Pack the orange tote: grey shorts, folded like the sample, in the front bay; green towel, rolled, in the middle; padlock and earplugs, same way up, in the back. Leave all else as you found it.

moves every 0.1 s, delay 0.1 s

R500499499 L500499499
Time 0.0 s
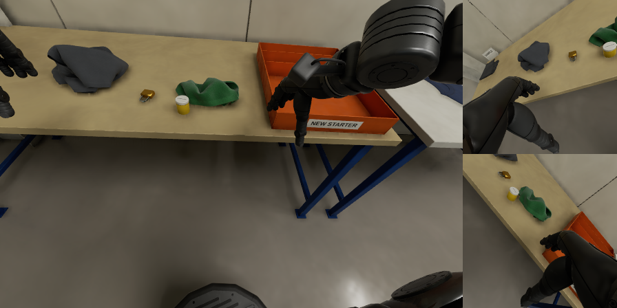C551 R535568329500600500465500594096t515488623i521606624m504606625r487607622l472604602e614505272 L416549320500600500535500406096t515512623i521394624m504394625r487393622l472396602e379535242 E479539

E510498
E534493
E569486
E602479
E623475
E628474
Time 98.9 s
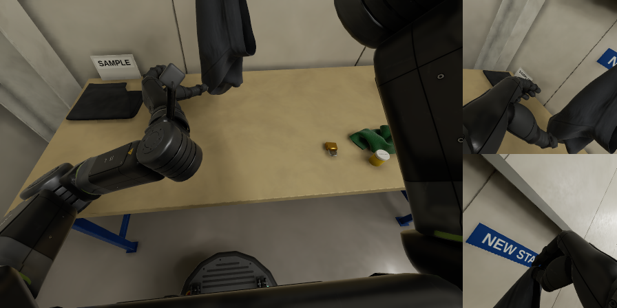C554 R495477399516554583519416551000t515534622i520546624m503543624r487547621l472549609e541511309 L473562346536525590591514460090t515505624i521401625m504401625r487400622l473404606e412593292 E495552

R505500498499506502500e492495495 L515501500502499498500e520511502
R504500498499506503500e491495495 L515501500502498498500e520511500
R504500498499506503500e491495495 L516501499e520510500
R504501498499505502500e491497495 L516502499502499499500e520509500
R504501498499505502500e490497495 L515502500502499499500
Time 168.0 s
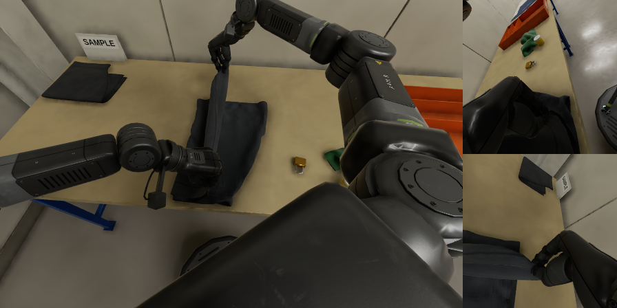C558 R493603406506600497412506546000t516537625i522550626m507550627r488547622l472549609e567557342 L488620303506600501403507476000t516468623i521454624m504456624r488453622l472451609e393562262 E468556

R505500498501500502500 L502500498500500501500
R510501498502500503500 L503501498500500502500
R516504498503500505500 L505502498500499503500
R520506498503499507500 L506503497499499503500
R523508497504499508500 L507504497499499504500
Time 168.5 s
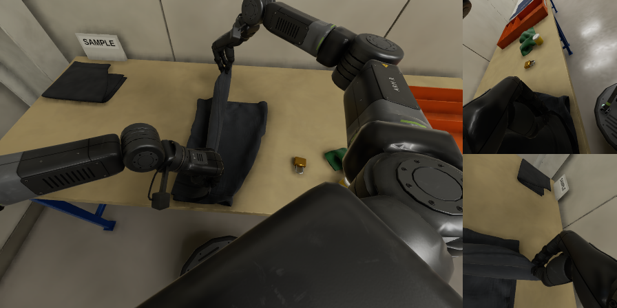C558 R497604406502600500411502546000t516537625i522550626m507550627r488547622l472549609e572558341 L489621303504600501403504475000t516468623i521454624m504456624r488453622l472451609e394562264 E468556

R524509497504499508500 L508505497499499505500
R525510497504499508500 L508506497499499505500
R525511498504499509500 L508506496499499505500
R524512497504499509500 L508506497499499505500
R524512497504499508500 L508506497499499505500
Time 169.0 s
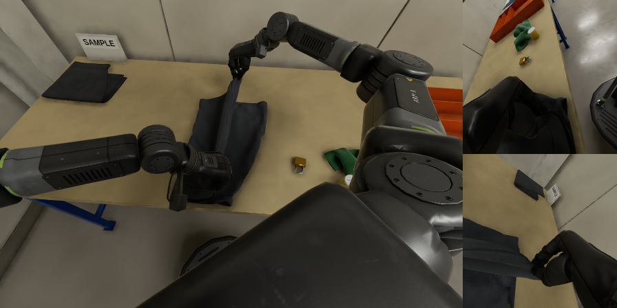C558 R508609405487599506411485544000t516537625i522550626m507551627r488547622l472549609e586562333 L492624302496600499404496474000t516468623i521454624m504456624r488453622l472451609e399561269 E468556

R523512497504499508500 L507507497499499505500
R523514497504499508500 L507507496499499505500
R522515497504499508500 L507507496498498505500
R523515497504500507500 L507507497498498505500
R522516498504500507500 L506508497499498505500
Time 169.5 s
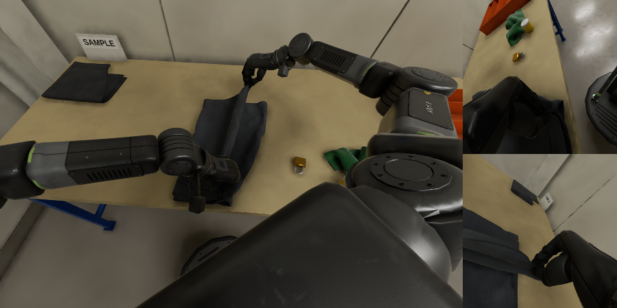C558 R519617404473595513414470541000t516537625i522550626m507551627r488547622l472549609e595566326 L496628301487599496405487472000t516468623i521454624m504456624r488453622l472451609e406560274 E468556

R521516498503499507500m498486492 L506508497499499505500
R520518497503499507500 L506509496498498505500
R519518498504499507500 L506508496498498505500e514508506
R519519498504499506500 L506509496498498504500e513512505
R518518498503499506500e500520492 L505509497498498504500e513513504
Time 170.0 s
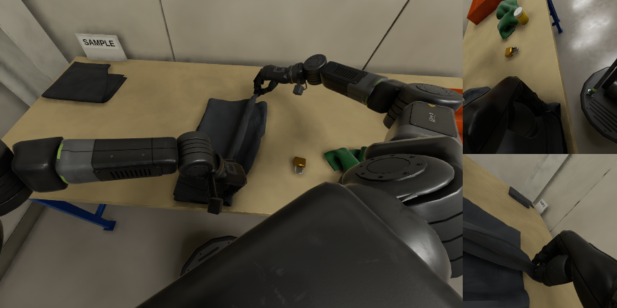C558 R529626403461590518418457538000t516538624i522551626m504548626r488547622l472549609e599571321 L499633300478597493407477470000t516468623i521454624m504456624r488452622l472451609e413562277 E468556

R516518498503500505500e498523492 L505509496499498504500e512513503
R515516498502500505500e496523492 L504507496499498504500e511513502
R512514498502499504500e495520494 L503506496499498504500e510513501
R508509499e495515497 L501505497e507511500
R504504500501500501500e496508499 L500503497499499501500r500502499e504507500
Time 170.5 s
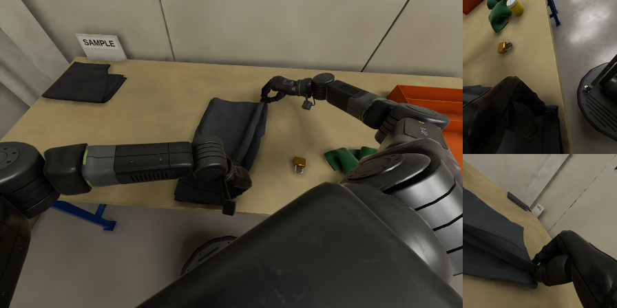C558 R537635402453585521422448535000t516538624i522551626m504547626r488547622l472549609e599581317 L501637300472596491410470468000t516468623i521454624m504455625r488451622l472451610e418568279 E468556

Le502503500
Rt503536482
L499499497
hold
R501499500 L500500498
R502501498 L500502499e503508499
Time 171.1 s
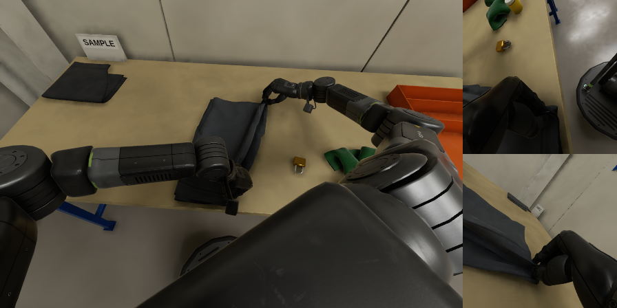C558 R538637402451585521423447535000t517538625i522551626m504548626r488547622l472549609e598583316 L501637300471595490410469468000t516468623i521454624m504455625r487451622l472451610e419569279 E468556

R502502497 L501503499e503513498
R502503496e499507496 L501503500e503514497
R501502497e499508496 L501502500e504511498
hold
hold
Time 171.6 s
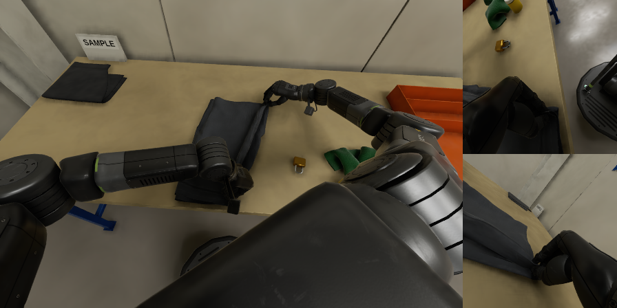C558 R539638401452585522423447535000t516538625i522551626m504548626r488547622l472549609e599584315 L502639300471595490410469468000t516468623i521454624m504455625r487452622l472451609e419574278 E468556

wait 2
L499500498
Rt502529486i497485493m500494496r500504501l499503501 Lt503475490i498512494m501503497r500498500l499497500
Rt500509496i499503500m500508499r499514502l498512501 Lt501491497i500495500m500489501r500493500l498487501
Rt499489500i500515500m500516500r499525502l500520501 Lt499507501i500480501m500481501r499481501l499479501
Rt499482500i504517499m500519500r500517500l500519500 Lt499511502i500477502m499480501r500480499l500479500
R498499498t498478501i502517498m501515499l501511499 Lt500516502i498482500m500484499r501483499l502485499
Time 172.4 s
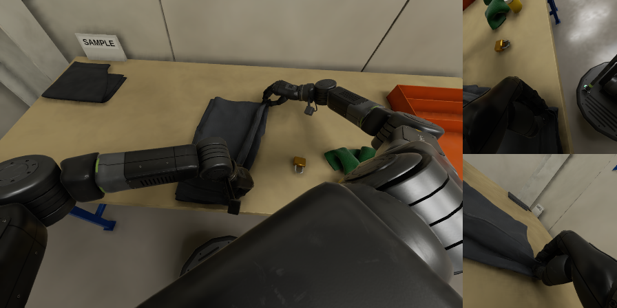C558 R539638401452585522423447535001t517540623i520558627m504555625r487559623l470559610e599584315 L502639300471595490410469468004t515465622i522448625m504445625r487443623l471441610e420574278 E468556

Rt499489500i501509499m500511500r501505498l502507499 Lt500508501i499490500m500489500r501492499
Rt500497500i500502500m500505500l501504499 Lm500493500
Lt500499500m500495501
Lt500499500
Rt500501500
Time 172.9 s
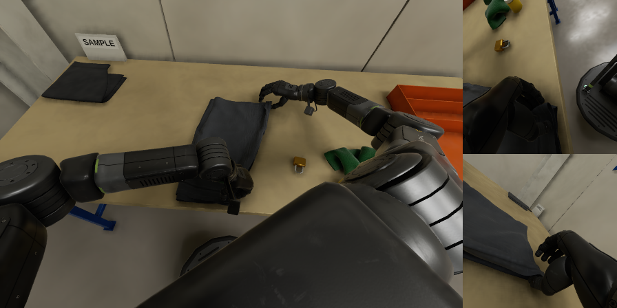C558 R539638401452585522423447535035t515521624i521572625m504571625r488572621l472573609e599584314 L502639300471595490410469468035t515478624i521428625m504428625r488428622l473426609e419574277 E468556

Ll499501500
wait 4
Lm499499501
Lm499500501
hold
hold
R505497498 L503498499e505503501
R511495497 L506496498m501500500e507507500
R518491494e508498492 L509493497e509512499
R521486492500501499500e513495489 L510489497500499499500m501501499e509515498
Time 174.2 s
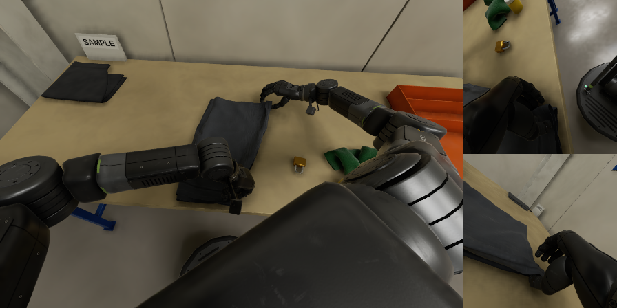C558 R541638400452585521422447535034t515522624i521571625m504571625r488572621l472574609e600584314 L504638300471595490410469468035t515478624i521428625m503428626r488428622l472426609e420576277 E468556

R519480489498503495500e520484486 L509483498501496497500e505515496
R515473487496504492500e524471487 L507478498503493494500e498509496
R509471485496505491500e523463488 L502476499504492493500e493502496
R503473484495505491500e519460492 L499476499503492493500
R499476484496504492500e515463492 L496478500502493494500
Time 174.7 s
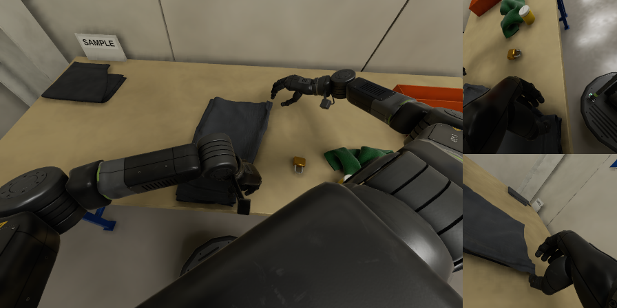C558 R550628395461590520420456541034t515522624i521571625m504571625r488572621l472574609e610573308 L508630299478597491411477460034t515478624i521428625m504429625r488428622l472426609e420581275 E468556

R496482484496503493500e510474494 L493483500502494495500
R496485483497502495500 L491485501502494496500
R495484482497502495500 L488485502502494496500
R494482479496503494500 L481482503503494495500
R492480475496503493500 L474481504503494495500
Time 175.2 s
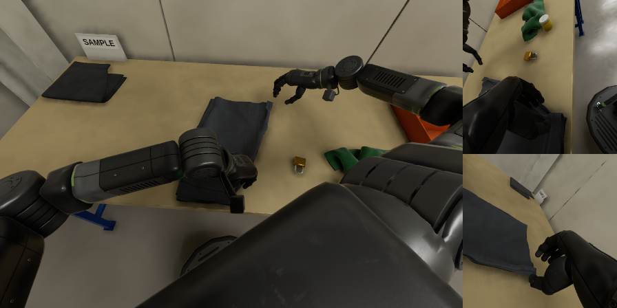C558 R549619387472595516418468548034t515522624i521571625m504571625r488572621l472574609e616561303 L505621300488599492415486449034t515478624i521428625m504429625r488428622l472426609e414580273 E468556

R490481474496503494500e507508483 L469482505503494496500
R489484476497503495500e504510487 L468484505502494496500
R487487478497503495500e503509490 L468486505502495497500
R487490478498502496500e501509493 L468488506502496498500
R485492478498501497500 L466490507502496498500
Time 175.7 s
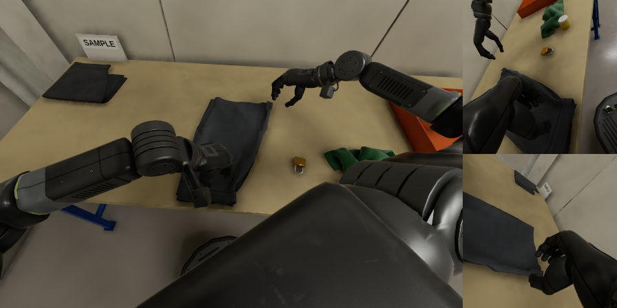C558 R545611375483598512418479554034t515522624i521571625m504571625r488572621l472574609e619565296 L491613303496600496420495440034t515478624i521428625m504429625r488428622l472426609e400578264 E468556

R484493479498501497500 L467491506502496498500
R484494480 L468492505501497498500
R485495483498500498500 L472493504501498499500
R488497487 L477495504501498500500
R491498491 L485497503
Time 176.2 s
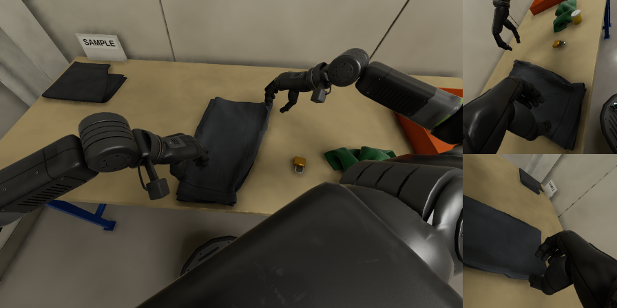C558 R538608365488599509418485555034t515522624i521571625m504571625r488572621l472574609e619566294 L475609306500600499424499435034t515478624i521428625m504429625r488428622l472426609e389576254 E468556

L492498501
R498499498 L497499500
hold
hold
hold
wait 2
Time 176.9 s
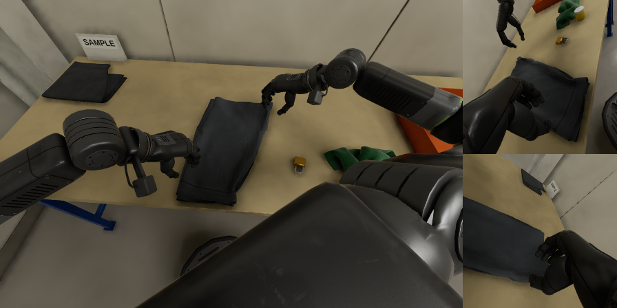C558 R536608363488599508418485555034t515522624i521571625m504571625r488572621l472574609e619566295 L471608307499600500424499435034t515478624i521428625m504429625r488428622l472426609e387575252 E468556

R498499500
L499500500
L499500500500500499500
hold
hold
B500500498
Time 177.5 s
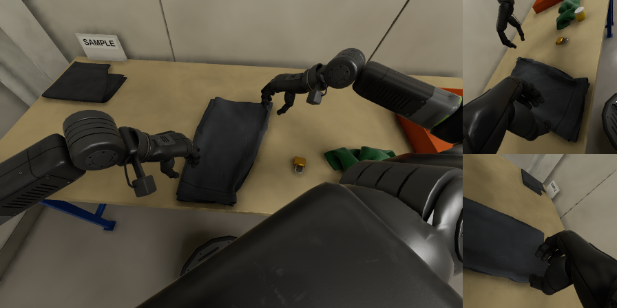C558 R535608363488599508418485555034t515522624i521571625m504571625r488572621l472574609e619565295 L471608307500600500424500435034t515478624i521428625m504429625r488428622l472426609e387575252 E468556

B499501491
B497502479
B496504465
R500499498 B495505452
B494506441
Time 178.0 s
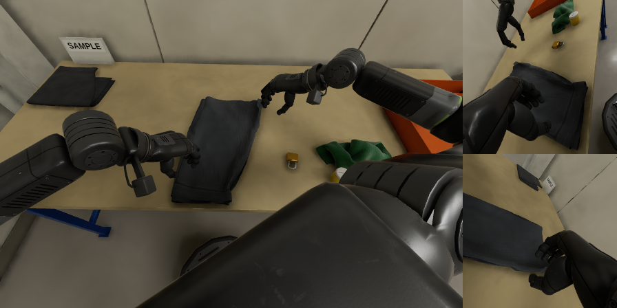C558 R535608363488599508418486555034t515522624i521571625m504571625r488572621l472574609e618565297 L471608307500600500424500435034t515478624i521428625m504429625r488428622l472426609e386575250 E468556

B492507433
B492508427
B492508423
B492508422
B491508423
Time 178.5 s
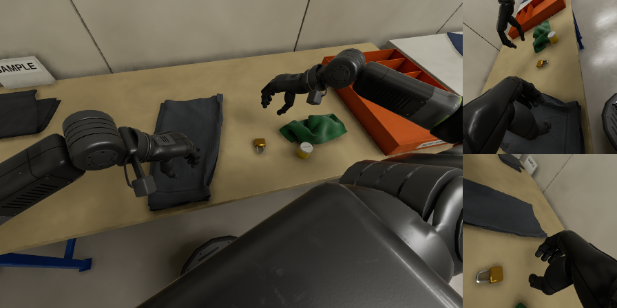C558 R535608363488599508418485555034t515522624i521571625m504571625r488572621l472574609e617565299 L471608307500600500424500435034t515478624i521428625m504429625r488428622l472426609e386575249 E468556

B492507429
B493507434
B494506444
B495505454
B496503467
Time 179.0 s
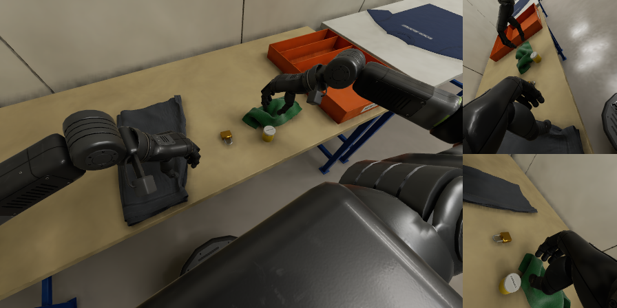C558 R535608363488599508418485555034t515522624i521571625m504571625r488572621l472574609e618565297 L471608307500600500424500435034t515478624i521428625m504429625r488428622l472426609e386575250 E468556

B498502481
hold
hold
hold
hold
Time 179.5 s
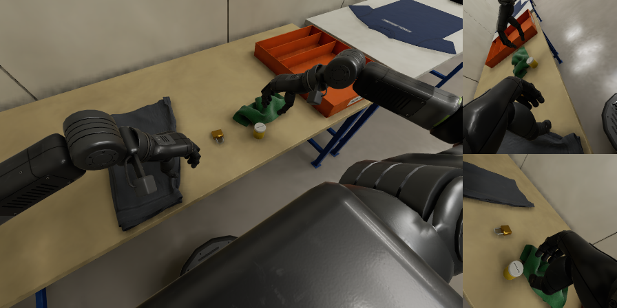C558 R535608363488599508418485555034t515522624i521571625m504571625r488572621l472574609e619565295 L471608307500600500424500435034t515478624i521428625m504429625r488428622l472426609e387575252 E468556

hold
hold
E514498
E540494
E570489
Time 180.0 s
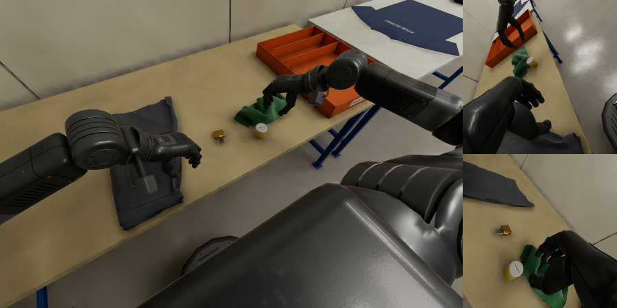C557 R538608362488599509419485557034t515522624i521571625m504571625r488572621l472574609e621565292 L473608308500600500423500436034t515478624i521428625m504429625r488428622l472426609e387575254 E469556

E587486
E581486
E555491
hold
hold
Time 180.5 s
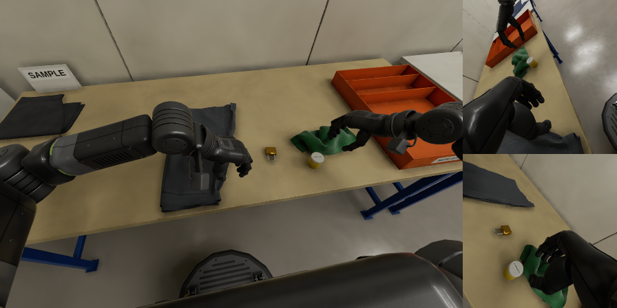C554 R583609338492599512446485583034t515522624i521571625m504571625r488572621l472574609e634566243 L502609311500600500405500469034t515478624i521428625m504429625r488428622l472426609e403576293 E491552

hold
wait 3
B501500500
B510498499
B524494498
B536491497
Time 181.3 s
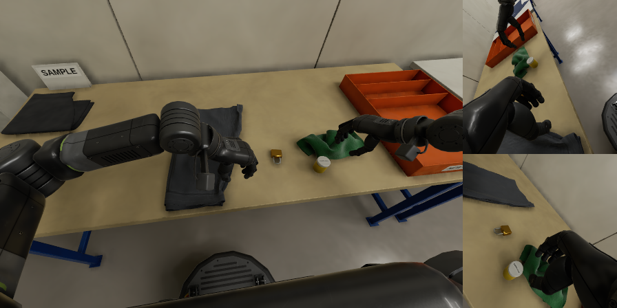C554 R585609336492599513447485584034t515522624i521571625m504571625r488572621l472574609e634567241 L504609312500600500404500471034t515478624i521428625m504429625r488428622l472426609e405576296 E492552

B539491498
B532493498
B517496499
hold
hold
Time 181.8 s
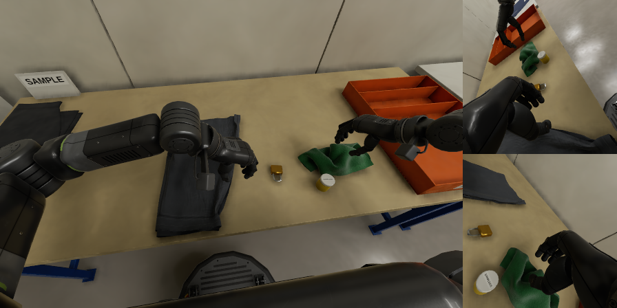C555 R585610335492599511447486584034t515522624i521571625m504571625r488572621l472574609e634566236 L504610310500600499404499471034t515478624i521428625m504429625r488428622l472426609e404576291 E492552

hold
hold
hold
hold
hold
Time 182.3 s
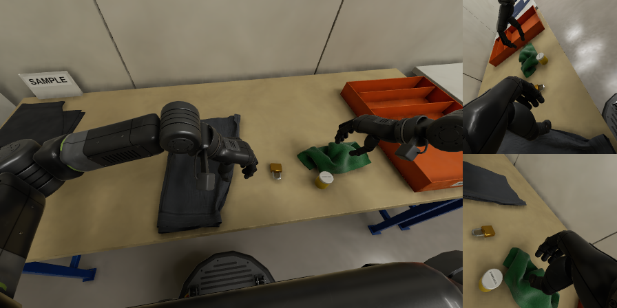C554 R585609336492599512447485584034t515522624i521571625m504571625r488572621l472574609e634566240 L504609311500600500404500471034t515478624i521428625m504429625r488428622l472426609e405576295 E492552

hold
hold
hold
hold
Re498510499
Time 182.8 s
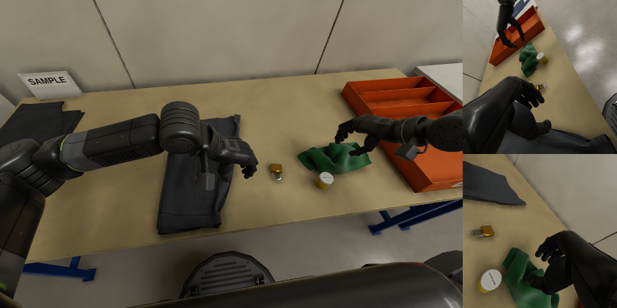C554 R585609336492599513447485584034t515522624i521571625m504571625r488572621l472574609e634566240 L504609311500600500404500471034t515478624i521428625m504429625r488428622l472426609e404576295 E492552

Re496518499
Re494524500
Re494523500
Re493524500
Re491526501
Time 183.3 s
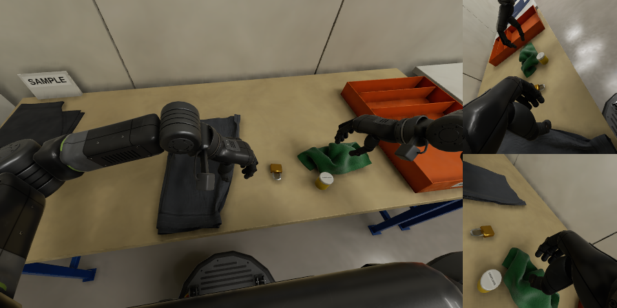C554 R585609336492599513448485584034t515522624i521571625m504571625r488572621l472574609e632575240 L504609311500600500404500471034t515478624i521428625m504429625r488428622l472426609e404576295 E492552

Re489528502
Re488529503
R497499501t500495500i500505500m500505500r500505500l500505500e489524506 L497500501500499500500t500505500i500495500m500495500r500496500l500495500
R490499504t500490500i500511500m500511500r500510500l501509500e495510510 L491499504500497500500t500510500i500490500m500489500r500490500l501492500
R480499509t500485500i500515500m500516500r500514500l500515500 L483499508500495500500t500515500i500485500m500484500r500487500l500485500
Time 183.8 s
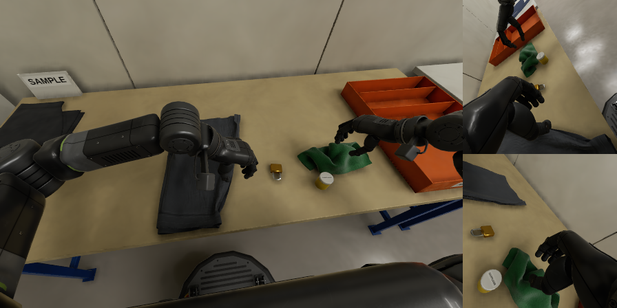C554 R585609336492599513447485584035t515522624i521572625m504572625r488573622l472575609e627588242 L504609311500600500404500471036t515478624i521428625m504428625r488427622l472426609e404576295 E492552

R471499513499500499500r500511500 L476499513500492500500r500488500
R465499517r500507500 L470500516500490500500
R461499519499501499500e501485538 L467500520500489500500
R459499521e491502542 L466500522500488500500
R458499522499501500500e479520545 L466500524500488500500
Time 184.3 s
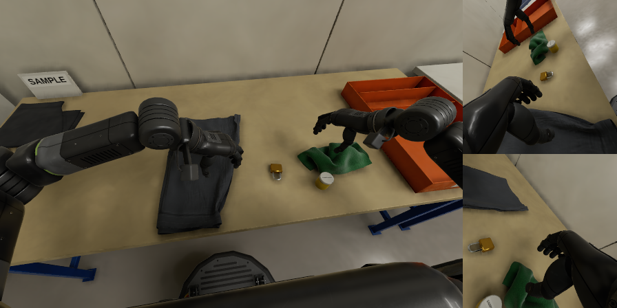C554 R571609343494599511448488584065t515507624i521587625m504588625r488588622l472590609e629582255 L492609318500600500410500457066t515493624i521413625m504412625r488412622l472411609e395575289 E492552

R458500524499501500500 L467500525500487500500
R457499525499501499500 L467500528500487500500
R457499525499501499500 L469500529501487500500
R457499525498501499500 L471500531501486500500
R459500526 L473500532500486500500
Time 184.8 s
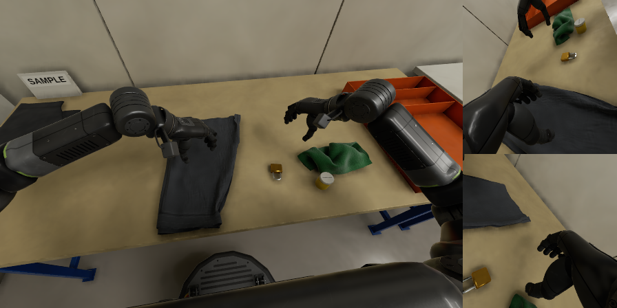C554 R550610355495600508449491585065t515507624i521587625m504588625r488588622l472590609e615593278 L476610332500600500421500438066t515493624i521413625m504412625r488412622l472411609e388574282 E492552

R460500527499501499500 L476500535500486500500
R461500527498501499500 L480501536500486500500
R462501528498501499500 L483502538501486500500e508497509
R464503529498501498500 L485503540501486501500e511497511
R465507530 L486506541500485501500e515499514
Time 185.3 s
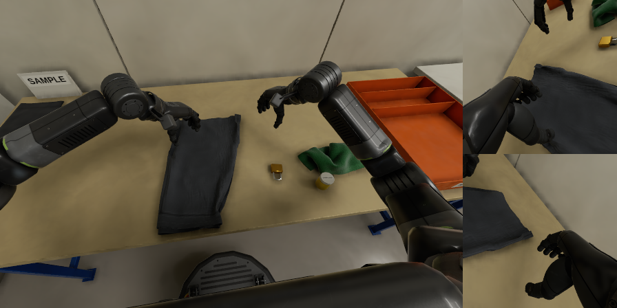C554 R530610369497600504450495587065t515507624i521587625m504588625r488588622l472590609e594596297 L465611350500600499439500421066t515493624i521413625m504412625r488412622l472411609e389573283 E492552

R466510530499501499500 L488510542499486501500e518502515
R469514529498501499500 L489514542499487501500e521503516
R471515528498501499500 L490516543500487501500e524503517
R473518527498501499500 L490517542500487501500
R475519527498501499500 L491518541499488501500
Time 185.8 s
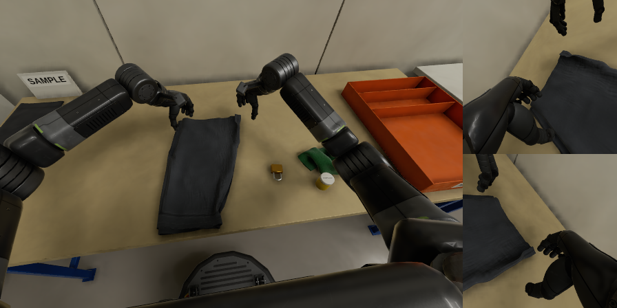C554 R514617385500600499451500587065t515507624i521587625m504588625r488588622l472590609e575594308 L459617372499600498460497408066t515493624i521413625m504412625r488412622l472411609e398574291 E492552

R478518525498501499500 L493517538499490501500
R482515522499501499500e471486511 L495515533499491501500
R487512517500501499500e478487509 L496512526500493500500
R493507511500501500500 L498507518501495500500
R496503504 L499503508
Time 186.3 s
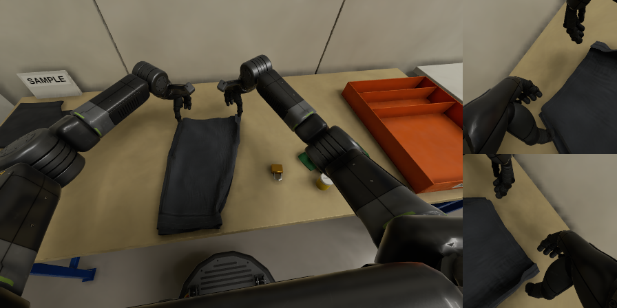C554 R503625397503600496453505588065t515507624i521587625m504588625r488588622l472590609e559588314 L455625390499600494477494403066t515493624i521413625m504412625r488412622l472411609e414574299 E492552

R499500500
hold
hold
hold
hold
R501499499 L501499499
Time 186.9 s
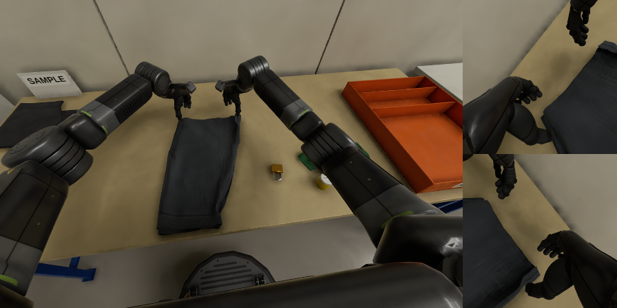C554 R502626398502600496453505588065t515507624i521587625m504588625r488588622l472590609e557587315 L454626393499600495479495402066t515493624i521413625m504412625r488412622l472411609e416574300 E492552

R502499499
hold
L501498498
hold
hold
R499503499500501499500 L500504500499499500500
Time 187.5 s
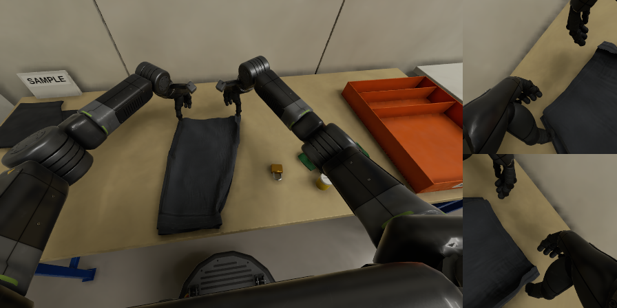C554 R503626398502600496453505588065t515507624i521587625m504588625r488588622l472590609e557587315 L455626393499600495479495402066t515493624i521413625m504412625r488412622l472411609e416574300 E492552

R497509500499501499500 L500509501
R495516501498502499500 L502516502498498501500
R494520502498502499500 L502520502498498501500
R494522502498502499500 L502522503498498501500
R493521501498502499500 L501522503498498501500
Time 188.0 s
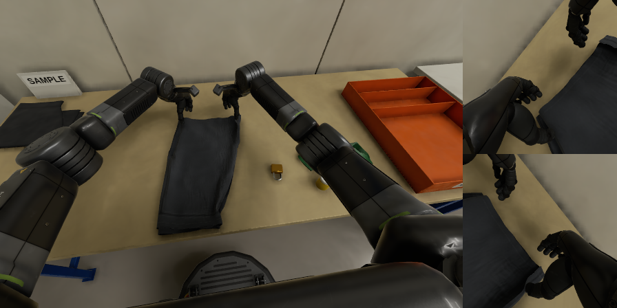C554 R501633399503600493455508589065t515507624i521587625m504588625r488588622l472590609e553587315 L455633394499600492482492402066t515493624i521413625m504412625r488412622l472411609e421576301 E492552

R494517501499502499500 L501518502498498500500
R496512500499502499500 L501513501498498500500
R499506500
R500501499 L501500499
hold
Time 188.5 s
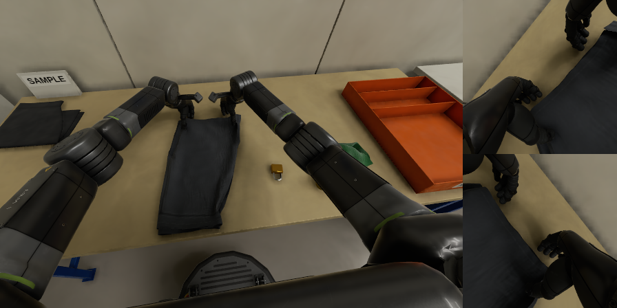C554 R499641400505599490458511590065t515507624i521587625m504588625r488588622l472590609e546586315 L456641395498599489484488402066t515493624i521413625m504412625r488412622l472411609e430577302 E492552

L500499498
hold
R500499499
R500501499 L500501498
R500502498 L500502498
R501503498 L500503498
